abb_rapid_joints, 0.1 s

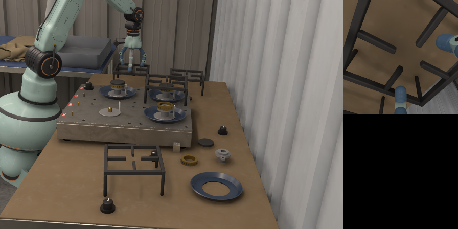R joints -46 12 105 -9 56 -40, 307 315 101, 0 0 -100, 0 100 0, 118, tips 0 -91 142, 47 27 146, -47 27 147. Torso joints 181. Base. Camera 498 -1700 659, 1 93 -37, 100 2 7
MoveAbsJ [-45.8,11.7,105.0,-9.1,56.0,-39.9], vmax, fine, tool0;
g_MoveTo 117.6;
Set_thumb [0.0,-91.3,142.1];
Set_index [47.3,27.4,146.5];
Set_middle [-47.2,27.1,146.6];
Set_torso [181.3];
Set_base [0.0,0.0,0.0];

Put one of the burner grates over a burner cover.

MoveAbsJ [-45.5,13.3,106.7,-9.4,52.7,-39.6], vmax, fine, tool0;
g_MoveTo 118.5;
Set_thumb [0.0,-93.6,141.1];
Set_index [47.0,27.1,146.5];
Set_middle [-47.2,27.0,146.5];
Set_base [0.1,0.0,0.0];
